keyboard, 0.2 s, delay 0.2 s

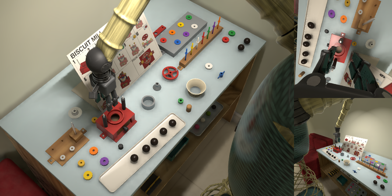R -154 1086 732, 0 100 0, -77 0 64, 50. Base. Camera 2062, 0 83 56, 100 0 0

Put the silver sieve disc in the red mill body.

> a44 f7 w15
